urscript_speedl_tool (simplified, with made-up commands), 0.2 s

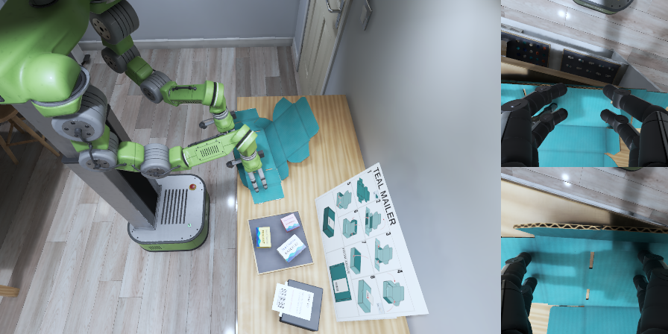R 13 999 568, 16 99 5, -31 0 95, 126, tips 18 -74 147, 18 75 146, -18 74 147, -18 -74 146. L -85 922 691, 17 98 4, -27 0 96, 44, tips 18 30 146, 18 -30 146, -18 -30 147, -18 30 147. Base. Camera 1867, 0 86 51, 100 1 0

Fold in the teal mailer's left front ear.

right: speedl(in_tool([0.000, 0.000, 0.000, 0.00, 0.00, 0.00]), a=5)
right: rq_move(16)
right: set_thumb([0.005, 0.025, -0.009])
right: set_index([0.000, 0.000, -0.020])
right: set_middle([0.000, -0.048, -0.002])
right: set_ring([0.000, 0.050, 0.000])
left: speedl(in_tool([0.016, 0.016, 0.188, 0.01, 0.19, 0.22]), a=5)
left: rq_move(165)
left: set_thumb([0.000, 0.000, 0.000])
left: set_index([0.000, 0.000, 0.000])
left: set_middle([0.000, 0.000, 0.000])
left: set_ring([0.000, 0.000, 0.000])
set_base([0.000, 0.000, 0.00])
